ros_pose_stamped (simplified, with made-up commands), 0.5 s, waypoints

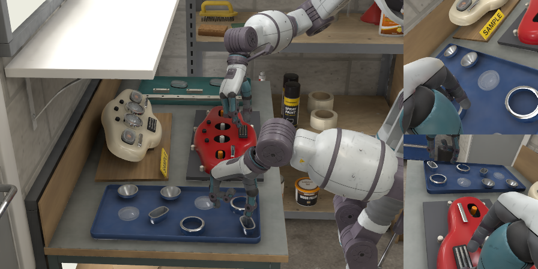R 432 -39 92, -26 17 -95, 56 83 -1, 14, tips 21 34 153, 23 81 154, 9 54 93. L 457 386 68, -1 0 -100, -90 43 1, 41, tips 22 -16 153, 21 -100 155, 8 -54 93. Base. Camera 451 1592 925, 6 -88 -48, -100 -6 -1
right_pose: {position: {x: 0.4321, y: -0.0388, z: 0.0918}, orientation: {x: -0.289, y: -0.945, z: -0.042, w: 0.149}}
right_gripper: {position: 0.0137}
right_thumb: {thumb_x: 0.0215, thumb_y: 0.0336, thumb_z: 0.1530}
right_index: {index_x: 0.0231, index_y: 0.0811, index_z: 0.1543}
right_middle: {middle_x: 0.0089, middle_y: 0.0545, middle_z: 0.0925}
left_pose: {position: {x: 0.4568, y: 0.3857, z: 0.0681}, orientation: {x: 0.535, y: -0.845, z: -0.002, w: 0.002}}
left_gripper: {position: 0.0412}
left_thumb: {thumb_x: 0.0215, thumb_y: -0.0155, thumb_z: 0.1535}
left_index: {index_x: 0.0215, index_y: -0.1000, index_z: 0.1547}
left_middle: {middle_x: 0.0084, middle_y: -0.0542, middle_z: 0.0934}
base: {forward: 0.0000, left: 0.0000, turn_left: 0.000}

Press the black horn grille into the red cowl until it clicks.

right_pose: {position: {x: 0.4304, y: -0.0430, z: 0.0919}, orientation: {x: -0.456, y: -0.885, z: -0.038, w: 0.087}}
right_gripper: {position: 0.0092}
right_thumb: {thumb_x: 0.0216, thumb_y: 0.0369, thumb_z: 0.1531}
right_index: {index_x: 0.0235, index_y: 0.0779, index_z: 0.1543}
right_middle: {middle_x: 0.0089, middle_y: 0.0545, middle_z: 0.0926}
left_pose: {position: {x: 0.4569, y: 0.3861, z: 0.0680}, orientation: {x: 0.535, y: -0.845, z: -0.002, w: 0.002}}
left_gripper: {position: 0.0415}
left_thumb: {thumb_x: 0.0217, thumb_y: -0.0152, thumb_z: 0.1535}
left_index: {index_x: 0.0214, index_y: -0.0997, index_z: 0.1547}
left_middle: {middle_x: 0.0084, middle_y: -0.0545, middle_z: 0.0938}
base: {forward: 0.0001, left: 0.0001, turn_left: 0.000}
